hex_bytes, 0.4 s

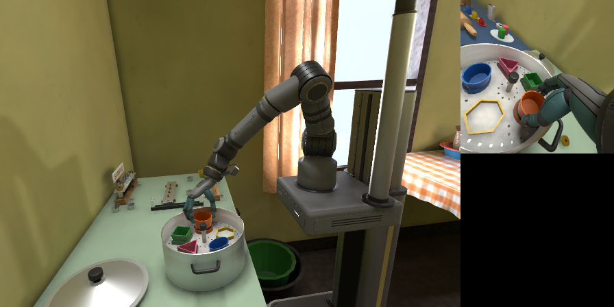R -97 388 655, 11 96 -25, -92 0 -39, 49, tips 13 9 105, 18 70 105, 3 70 105. Base. Camera 493, -1 29 96, 100 4 0

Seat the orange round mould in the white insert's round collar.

7E08038817F380E7FE947800800800800800800800800800800800800
